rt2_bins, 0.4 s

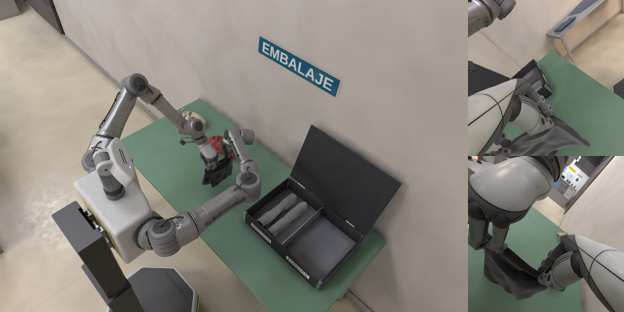R 697 84 233, -1 0 -100, 1 100 0, 1, tips 17 41 135, 25 56 136, 7 60 135, -11 52 131. L 567 84 234, 5 0 -100, 1 100 0, 0, tips 17 -39 135, 26 -55 136, 7 -56 136, -11 -51 132. Base. Camera -154 -811 1603, 47 47 -75, 72 -69 2

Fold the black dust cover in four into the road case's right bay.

0 128 128 128 128 128 128 255 128 128 128 128 128 128 128 128 128 128 128 128 128 128 128 128 128 128 255 128 128 128 128 128 128 128 128 128 128 128 128 128 128 128
